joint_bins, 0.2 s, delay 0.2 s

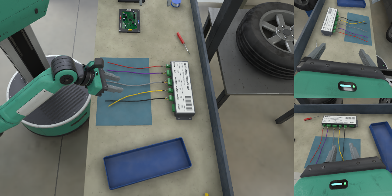R joints 57 17 -51 106 -129 72 8, 622 74 178, 44 64 -63, 85 -52 6, 41. L joints -14 56 44 121 -82 84 -31, 449 466 202, 56 -54 -63, -70 -71 -2, 110. Torso joints 584. Camera 954 -217 937, -26 38 -89, 73 68 8

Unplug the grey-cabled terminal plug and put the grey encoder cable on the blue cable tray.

125 109 119 112 105 122 144 95 128 128 128 128 128 128 128 255 128
